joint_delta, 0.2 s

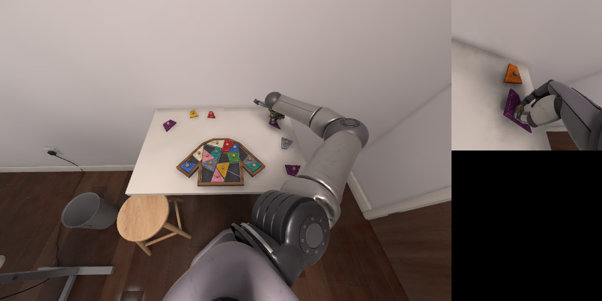R joints 127 89 35 79 -126 -69 92, 381 -618 40, 0 0 -100, 0 -100 0, 4, tips 12 26 105, 13 49 106, 6 37 61, -8 34 55. Torso joints 720. Base. Head -40 55. Camera 106 -49 601, 43 -36 -82, -64 -77 0

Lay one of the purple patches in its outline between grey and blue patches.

R556579573564448462346496t501509498i501494499m500500497r500500497 B500500500 E501500
